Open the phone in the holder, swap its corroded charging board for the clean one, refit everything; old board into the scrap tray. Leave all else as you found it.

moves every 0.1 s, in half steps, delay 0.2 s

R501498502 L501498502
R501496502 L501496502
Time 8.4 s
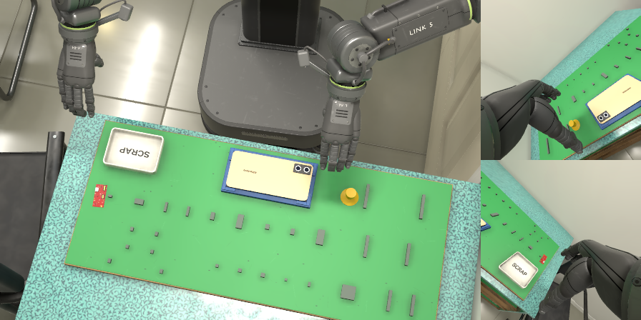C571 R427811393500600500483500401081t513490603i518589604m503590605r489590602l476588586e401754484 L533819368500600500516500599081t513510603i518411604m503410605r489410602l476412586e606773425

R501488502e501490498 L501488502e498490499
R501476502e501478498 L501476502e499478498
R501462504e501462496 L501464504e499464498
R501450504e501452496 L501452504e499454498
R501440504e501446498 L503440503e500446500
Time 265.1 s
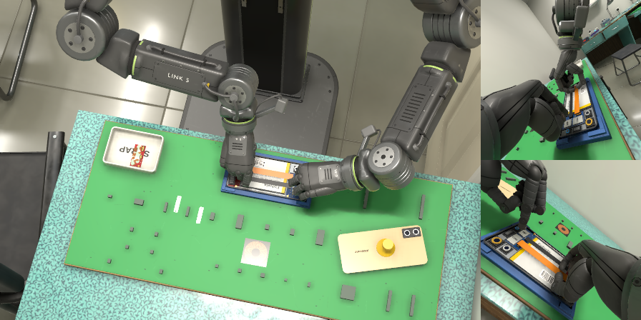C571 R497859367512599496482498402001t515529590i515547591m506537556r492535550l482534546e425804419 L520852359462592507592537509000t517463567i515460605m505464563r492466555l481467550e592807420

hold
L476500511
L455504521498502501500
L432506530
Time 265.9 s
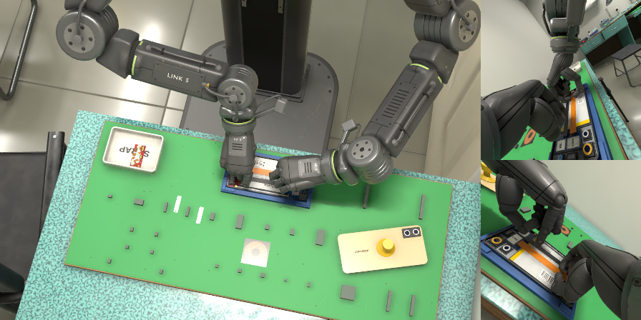C571 R497859367513599496483498402001t515528590i515547591m506537556r492535550l482534546e425804420 L509853364462592507592537508000t517463567i515460605m505464563r492466555l481467550e587811421

L486526507
L495516504
L500512504i499500500
L500512504
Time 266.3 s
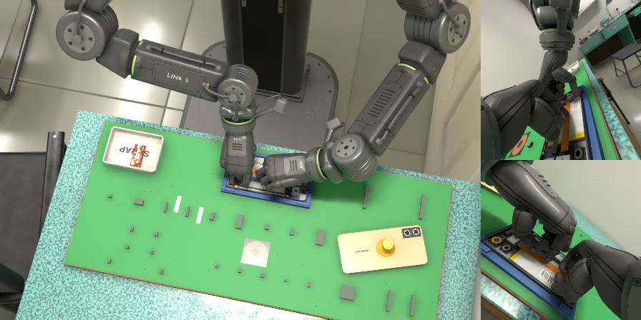C571 R497859367513599496483498402001t515529590i515548592m506537556r492535550l482534546e425804420 L505857366462592507592538508000t517463567i515460604m505464563r492466555l481467550e584812422

Li500499500
hold
hold
Rt500501500i500499500 Li499498501
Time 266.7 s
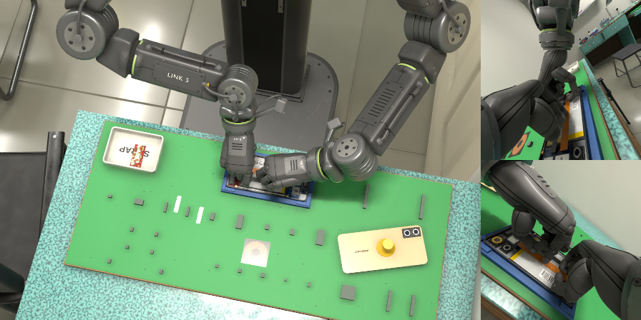C571 R497859367513599496483498402001t514529590i515548592m506537556r492535550l482534546e425804420 L505857366461592506592538508000t517463567i515461604m505464563r492466555l481467550e584812422

Rt500501500i500500501
Rt500499500i500501500
Rt500498500i500502500
Rt500497500i500503500
Rt500496500i499504500
Rt500495500i499505500
Rt500495500i499506500
Rt500496500i499506500
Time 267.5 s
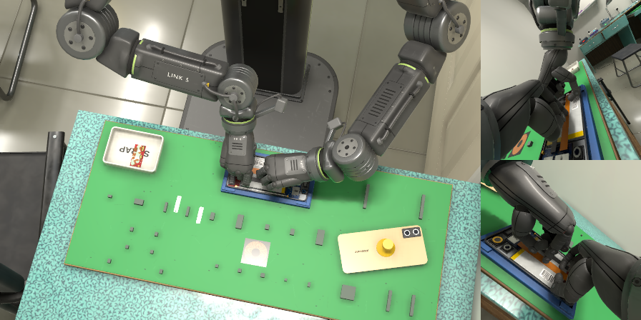C571 R497859368513599496483498402004t514526590i515549592m506537556r492535550l482534546e425805420 L505857366461592506592538508000t517463567i514460605m505464563r492466555l481467550e584812422

Rt500497501i499506500
hold
R497492497t500498501i499506501
R497486497t500499502m500499506r500498505l501499504
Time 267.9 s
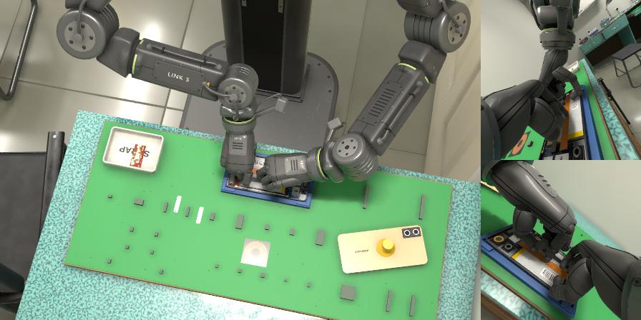C571 R497860368513599496483498402008t514523589i515551591m506537556r492535550l482534546e425805420 L505857366461592506592538508000t517463567i514460605m505464563r492466555l481467550e584812422

R498480501t500500501i500499500
R499480503t500504499i501494498m500500503r500499503l501499502 Li499498501
Rt500501500i500499500m500500502r500500502l500500502
Rt500504499i500498499m499500500r500501500l500500501
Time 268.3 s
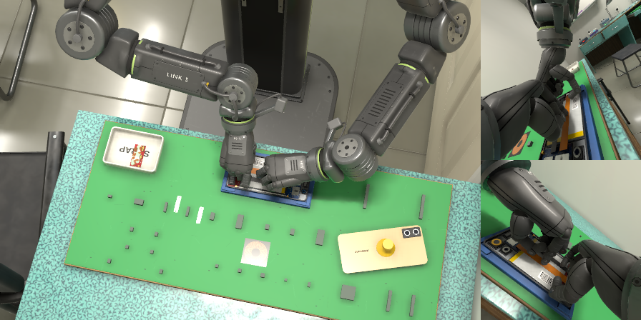C571 R497857367513599496483498402011t514522591i514555592m506536562r492533554l482533549e424804419 L505857366461592507592538508000t517463567i514460604m505464563r492466555l481467550e584812422

Rt500501500i500502501m500500501r500500501
Ri500499500 Li500499500
Ri500501500
R497498499t500496500i500504500 L497510503i499500500
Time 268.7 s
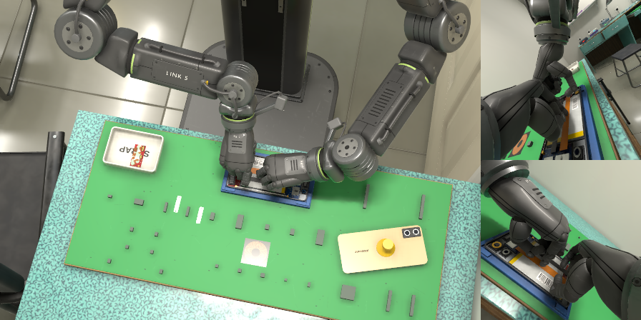C571 R497856368513599496483498402007t514525590i515553591m505536562r492534555l482533550e424804419 L505857366461592506592538508000t517463567i514460605m505464563r492466555l481467550e584812422

R486486490501500497500t499491501i499509500 L499496503i499500500
R467476476500500496500t499490500i499510500 L501482502500500500500i499500500
R441476456498500490500i499507500e447472496 L513464501499498503500i499500500
R417486439500502487500e436466500 L532454499498494505500i500499500
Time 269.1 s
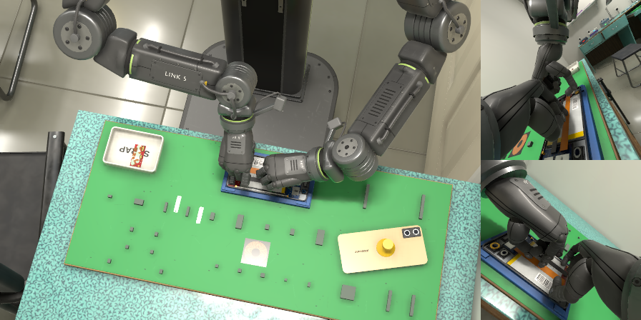C571 R495855366514599496483499402018t514518591i514561591m506537562r492534555l482533550e422803419 L505856366462592507592538508000t517463567i514460605m505464563r492466555l481467550e585812422

R403494429498502484500e434464506 L564464495497486510500i500501500
R400498426498502484500e439466508 L592482489497478514500
R408508432499502485500 L604496487497476516500
R423518443500502487500 L599500486497476516500
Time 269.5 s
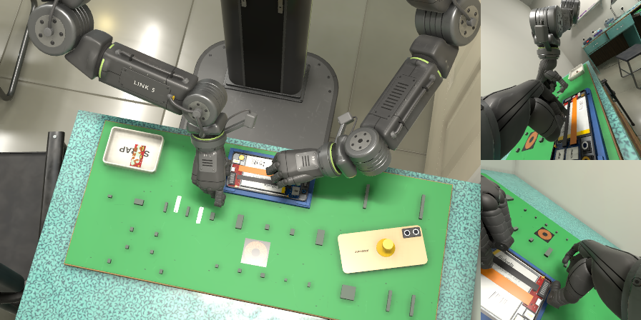C571 R481853355522597496482500402023t513515590i514564591m506537562r492534555l482533550e411797419 L514850364457590503590542514000t517463567i514459605m505464563r492466555l481467550e592809426

R448534464 L583502488498480511500
R471540481 L565502491499484509500
R490532495 L539500496
hold
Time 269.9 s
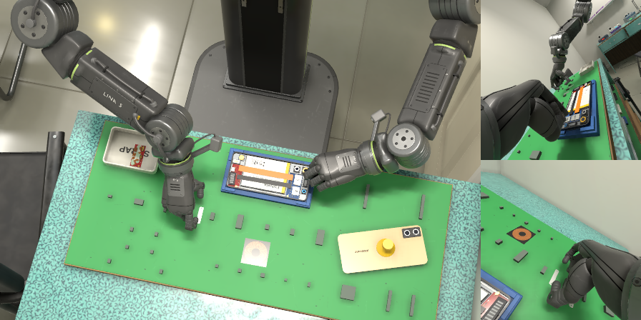C571 R471858346527596496481501402023t513515590i514564591m506537562r492534555l482533550e408796420 L529850362450587496584549524000t517463567i514460604m505464563r492466555l481467550e596807434

hold
hold
hold
R503508501497500499500
R506518500
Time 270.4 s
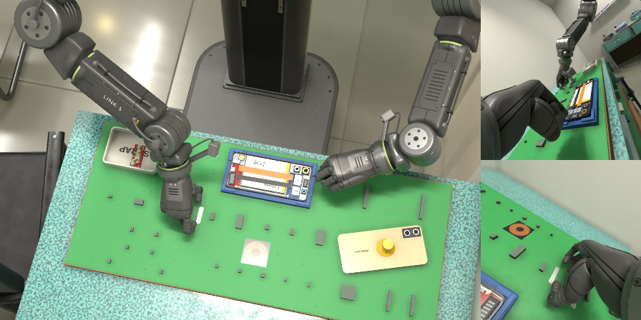C571 R471860346527596495481501402023t513515590i514564591m506537562r492534555l482533550e409797421 L531850361449586495583550525000t517463567i514460604m505464563r492466555l481467550e597807435

R507522502
R504520500
hold
hold
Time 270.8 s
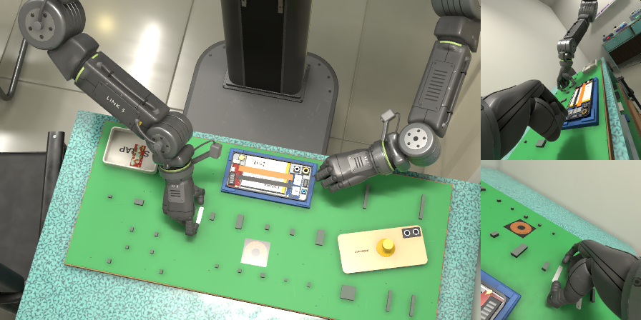C571 R472862346528596495481500402023t513515590i514564591m506537562r492534555l482533550e410798421 L531850361449586495583550525000t517463567i514460604m505464563r492466555l481467550e597807435

hold
R499502503
Rt500500501
hold
Ri499501501
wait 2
Rt500504500i500495500
hold
Ri501495500
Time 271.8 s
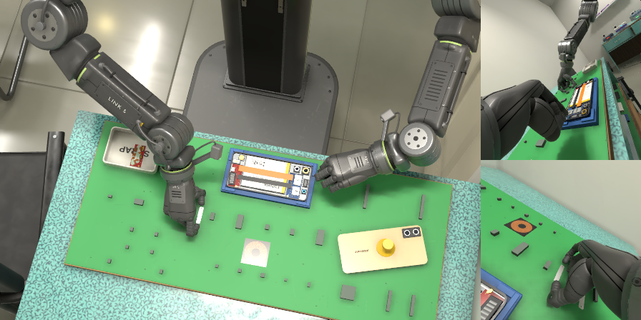C571 R472863346528596494481500402023t513515590i513564591m506537562r492534555l482533550e411799421 L531850362449586495583550525000t517463567i514460604m505464563r492466555l481467550e597807434

Rt500503500i500495500
Rt500500501i500499500
Rt500501500i500497499m500500499r500500499l500500499
Rt500504499i501495498m500500497r500500498l500500498
Rt500505499i501494498r500500497
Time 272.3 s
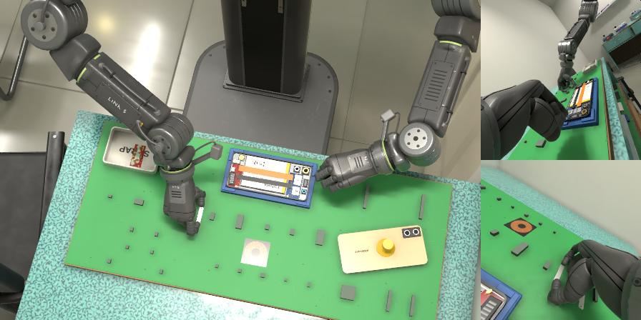C571 R472863346528596494481500402018t514518590i514560591m506537562r492534555l482533550e411799421 L531850362449586495583550525000t517463567i514460604m505464563r492466555l481467550e597807435

Rt500506499i501493498m500500497l501500498
Rm500500497r500500498l501500498
Rr500500498
Rm500500497r500500498l500500498
hold
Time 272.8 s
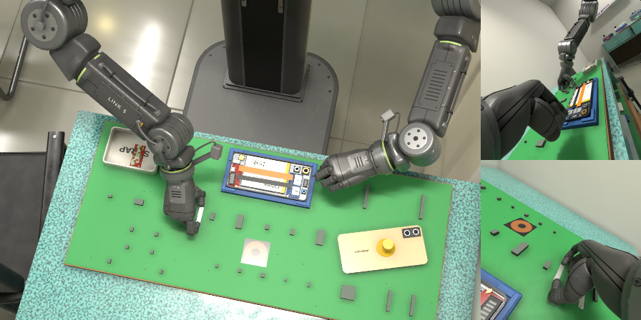C571 R472863346528596494481500402018t514518591i514560592m506537557r492533551l483533547e411799421 L531850362449586495583550525000t517463567i514460604m505464563r492466555l481467550e597807435

Rm500500497r500500498l500500498
hold
R499492503
R501480502m500501498r499501498l500501499
R503458503e486482492
R508442505t500504498i501495498m500501499l500501499e485478489
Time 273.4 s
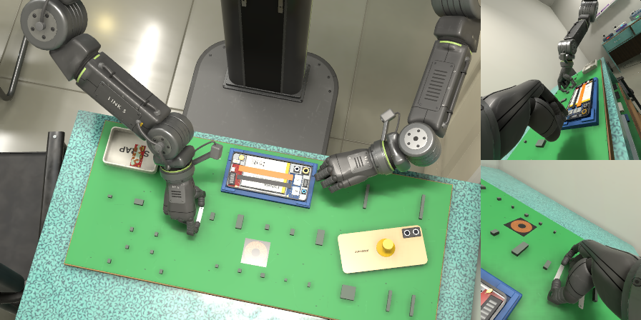C571 R472863346527596495481500402018t514518591i514559592m506537554r492533549l482533545e411798421 L531850361449586495583550525000t517463567i514460604m505464563r492466555l481467550e597807434

R536442516t500502499i501497499m500500501r500502500l500501500e501486485
R567452526m500499503r500501501l500500501e523502483
R596472535r500501502e549516482
R610486538m500500503r500500502e566524482
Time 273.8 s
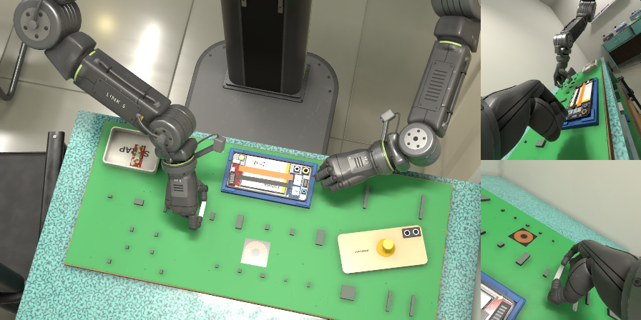C571 R475855347527596494481500402018t514518591i514559592m506538553r492535548l482534544e409796420 L531850362449586495583550525000t517463567i514460604m505464563r492466555l481467550e597807435

R617496539e577528482
R615498540e582526484
R613500541e585524487
R609500540e586522489
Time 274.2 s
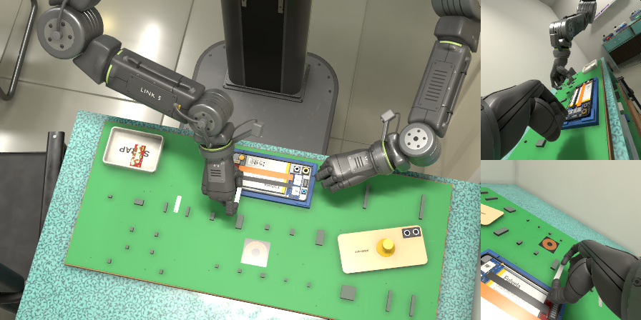C571 R493852353527596494481500402018t514518591i515559592m506537556r492535550l482534545e418799417 L531850361449586495583550525000t517463567i514460604m505464563r492466555l481467550e597807435

R599504536e581518493
R584512531
R555526520
R528534513
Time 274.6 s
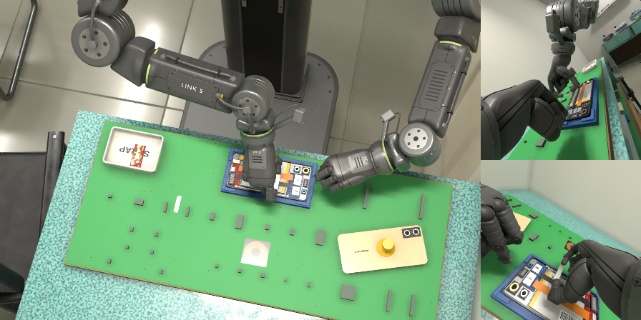C571 R513853360527596495481500402018t514518591i515559592m506537557r492535550l482534545e435804415 L531850361449586495583550525000t517463567i514460604m505464563r492466555l481467550e597807435

R509528507
hold
hold
hold
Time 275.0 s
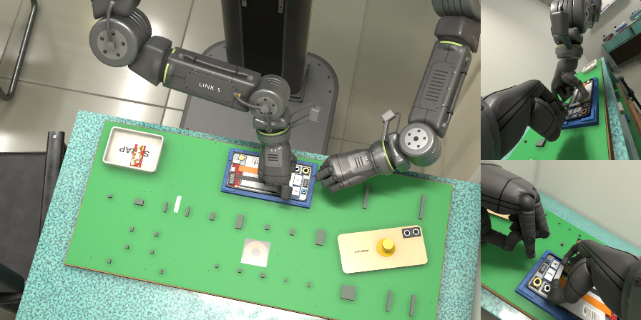C571 R517858361527596494481500402018t514518591i515559592m506537557r492535550l482534545e440806416 L531850361449586495583550525000t517463567i514460604m505464563r492466555l481467550e597807435

hold
Rt500501499i500498499
Rt500499500i500499500
Ri500501500
Rt500498500i500502500
Rt500499500m500500501
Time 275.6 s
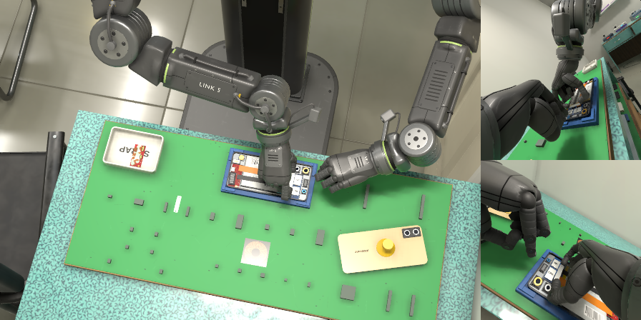C571 R517858361527596494481500402018t514518591i514560592m506537557r492535550l482534545e440806416 L531850361449586495583550525000t517463567i514460604m505464563r492466555l481467550e597807435

Rm500499503r500500502l500499502
Rt500501500m500499504l500499503
Rm500500504r500500503l500499503
Rl501500503
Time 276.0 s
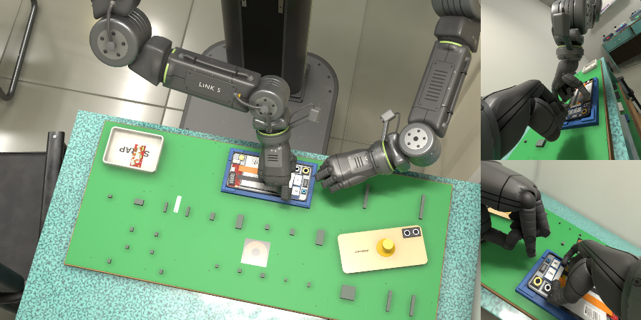C571 R517858361528596494481500402020t514516591i514561592m506537558r492535551l482533546e440806416 L531850361449586495583550525000t517463567i514460604m505464563r492466555l481467550e597807435

Ri499500500l501500502
Rt500503500i500497500m500500501r500499503l501500502
Rt500505500i500495500l500500501
hold
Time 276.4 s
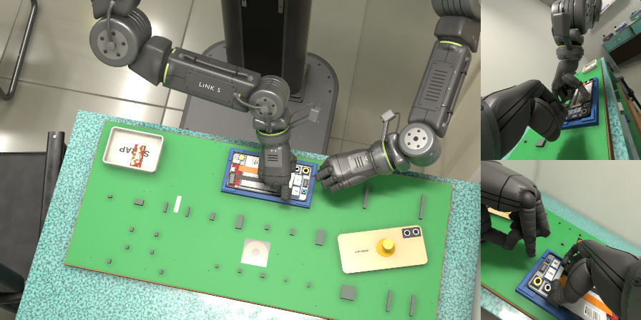C571 R517858361528596494481500402019t514517591i514561592m506537562r492535554l482533549e440806416 L531850361449586495583550525000t517463567i514460604m505464563r492466555l481467550e597807435

Rt500501499i500499499r500499500
Rt500503499i500497499m500500499r500500498l500500499
Rt500501500i500499500m499500500r500499500l501500500
Rt500499500i500498500r499500500l501500500
Rt500500501i500501500m500500501r500500501l500500501
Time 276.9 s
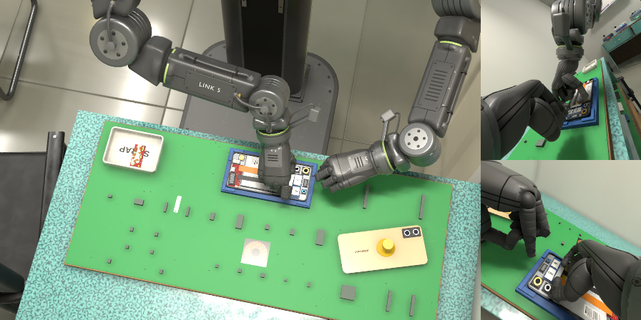C571 R517858361528596494481500402011t514523590i514556591m505537562r492533555l482533550e440806416 L531850361449586495583550525000t517463567i514460604m505464563r492466555l481467550e597807435

hold
R499502503500504504500t500501500
R501506502501506508500
R501510504501506508500
R501512502
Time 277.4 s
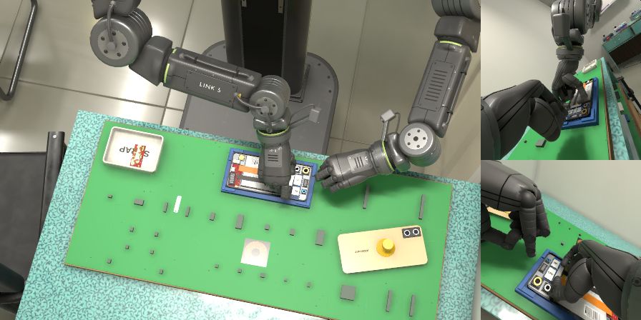C571 R517858361526596494480499402012t514523591i514557591m505537562r492534556l482533550e441806416 L531850361449586495583550525000t517463567i514460604m505464563r492466555l481467550e597807435

R499510503i500500501
Ri500499501
Ri500500501
Rt500503500i500498500m500500499r500500499l500500499
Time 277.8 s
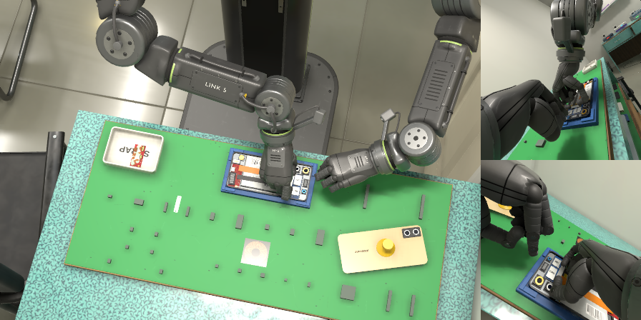C571 R517859361523597494478499402011t514523590i515557591m505537562r492534556l482533550e442806416 L531850362449586495583550525000t517463567i514460604m505464563r492466555l481467550e597807434

Rt501506499i501495499m500500497r500500497l501500498
hold
R499500503t500504499i500497499
R499486503t500497501i499504501m500500501r500500501
R489470500t499490502i498510502m500500502r500500502l500500501
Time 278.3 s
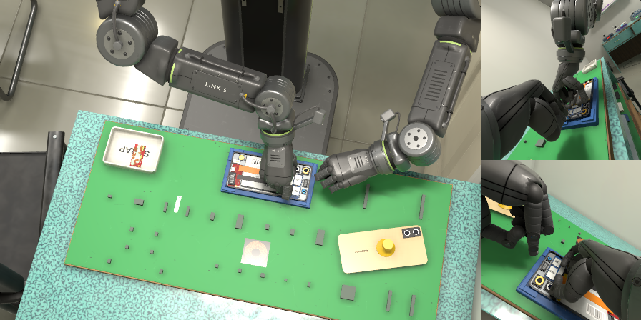C571 R517859361523597494478499402006t515526589i515553590m505537560r492534553l483533548e442806416 L531850362449586495583550525000t517463567i514460604m505464563r492466555l481467550e597807434

R471458498t499488503i499511502e466486489
R442460494t499491501m500500502l500500501e441484490
R408474487499498498500r500500501l500500501e415482500
R381488485e395482511
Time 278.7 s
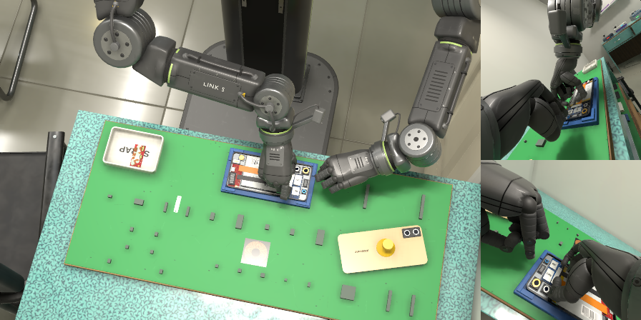C571 R515855361523597494478499402020t514517591i514562592m505537562r492534555l482533549e438804415 L531850361449586495583550525000t517463567i514460604m505464563r492466555l481467550e597807435

R368496483e388478520
R365498482499498498500e390474526
R365498482e396470530
R365498482499498498500e401466533
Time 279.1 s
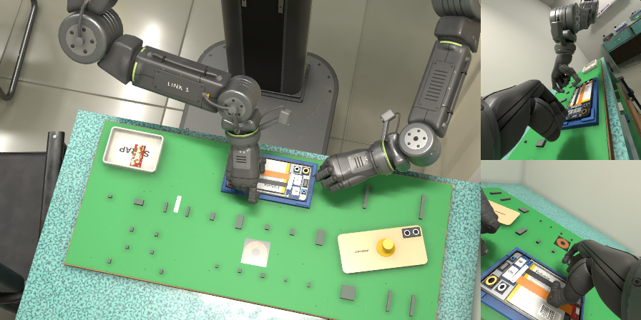C571 R496853358524597494479499402023t513515591i514564592m505537563r492534555l482533550e420801418 L531850361449586495583550525000t517463567i514460604m505464563r492466555l481467550e597807435

R365498482501498497500e408462534
R375504485e419464535
R386510485501500497500e435468533
R413524490499500498500e459482526
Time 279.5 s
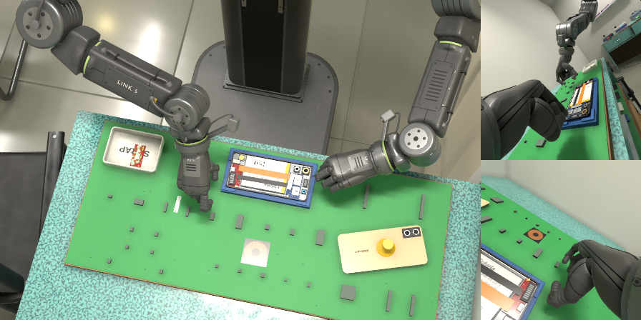C571 R473853354526596495480500402023t513515591i514564592m505537563r492534556l482533550e404795424 L531850362449586495583550525000t517463567i514460604m505464563r492466555l481467550e597807435

R447536494e483498517
R477538500e501508508
R494526502
hold
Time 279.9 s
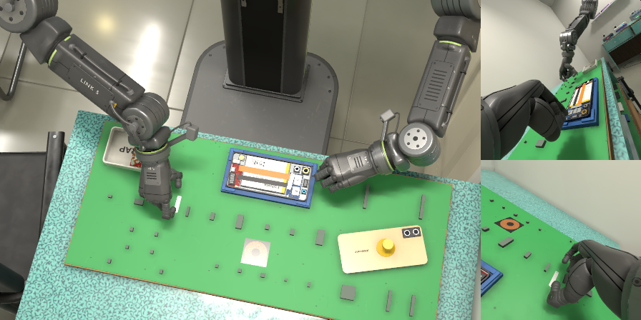C571 R460857352527596495481500402023t513515591i514564592m505537563r492534556l482533550e399793427 L531850362449586495583550525000t517463567i514460604m505464563r492466555l481467550e597807435

R501502502
hold
hold
hold
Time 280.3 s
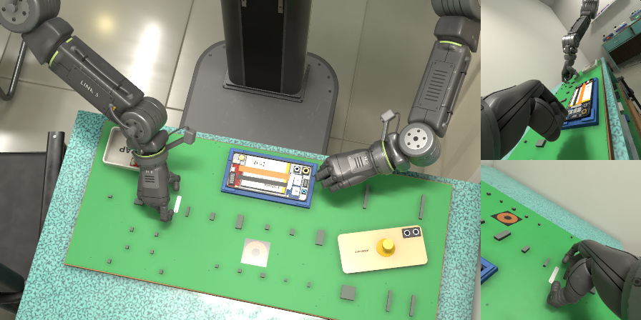C571 R459859352527596495481500402023t513515591i514564592m505537563r492534556l482533550e399794427 L531850362449586495583550525000t517463567i514460604m505464563r492466555l481467550e597807435

R504510500
R511518500
R511524500
R506520500
hold
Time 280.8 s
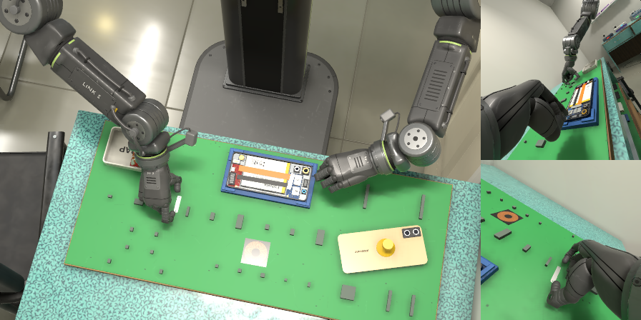C571 R460861352527596495481500402023t513515591i514564592m505537563r492534556l482533550e400795427 L531850362449586495583550525000t517463567i514460604m505464563r492466555l481467550e597807435

hold
Ri499500500
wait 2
R499502503
hold
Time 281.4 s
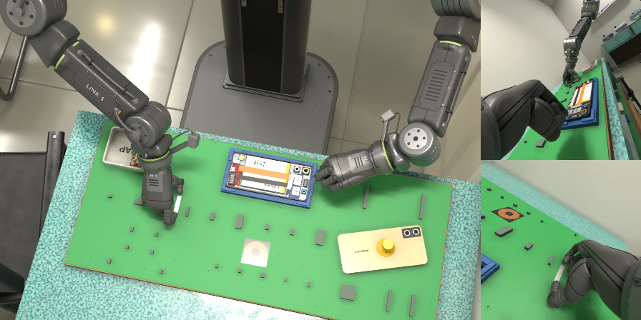C571 R461863352527596495481500402023t513515590i513564591m505537563r492534556l482533550e402796427 L531850362449586495583550525000t517463567i514460604m505464563r492466555l481467550e597807435

hold
Rt501504500i501495500
hold
R499502503
Rt500503500i500495500
Rt499500500i500499500
Ri500497499m500500499r500500499
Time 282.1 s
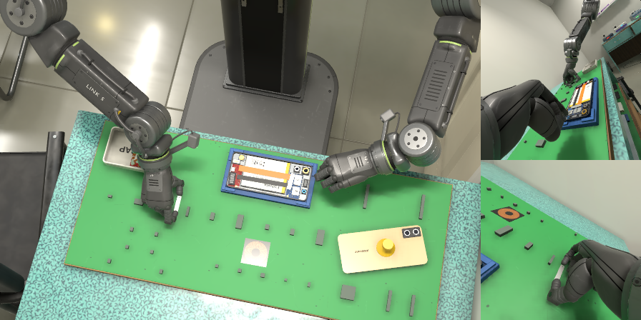C571 R461864352527596495481500402018t514518590i514560591m505537563r492534556l482533550e402796427 L531850362449586495583550525000t517463567i514460604m505464563r492466555l481467550e597807435

Rt500503499i501495498m500500497r500500498l500500498
Rt500504499i501494498r500500497
Rt500506499i501493498m500500497l501500498
Rm500500497r500500498l501500498
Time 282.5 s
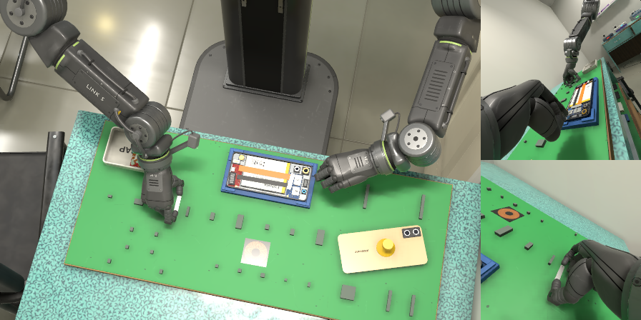C571 R461864352527596495481500402018t514517590i514559591m505537561r492534554l482533549e402796427 L531850361449586495583550525000t517463567i514460604m505464563r492466555l481467550e597807435

Rr500500498
Rm500500497r500500498l500500498
hold
Rm500500497r500500498l500500498
hold
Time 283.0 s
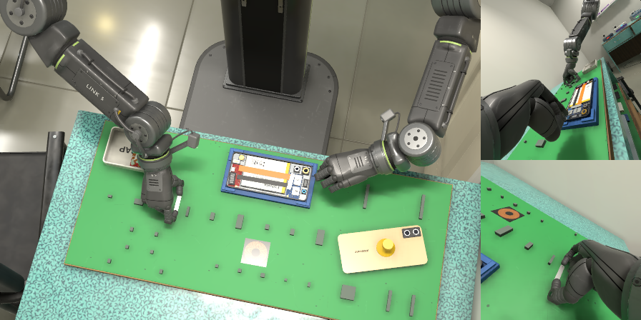C571 R461863352527596495481500402018t514518591i514560592m505537556r492533551l482533546e402796427 L531850362449586495583550525000t517463567i514460604m505464563r492466555l481467550e597807435

R499492503
R501480502m500501498r500501498l500501498
R504454505t500504499
R514434510499500498500t500502499i501496499m500501499l500501499
R546438526m500500502r499501500l500501501e498490490
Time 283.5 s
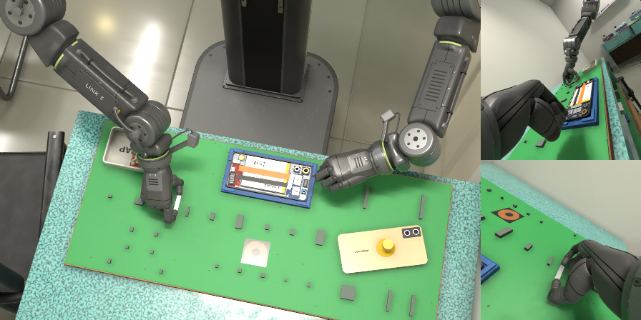C571 R461861352527596495480500402018t514518591i514559592m505538553r492534548l482534544e401795427 L531850361449586495583550525000t517463567i514460604m505464563r492466555l481467550e597807435

R582456542r499501501e522508485
R612478554500498500500i500495499m500499502l500500501e547528482
R620490560i500496499r500500501e560538484
R615500557m500499501r500500501l500499501e565540486 L501500502
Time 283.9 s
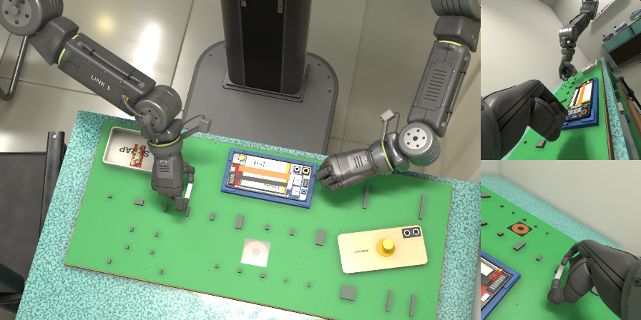C571 R472852357527596494481500402018t514518591i514559592m505537555r491535549l482535544e403796425 L531850362449586495583550525000t517463567i514460604m505464563r492466555l481467550e597807435

R600508550m500500501
R569524536
R540534521t499502499
R515532511m500500501r500500501
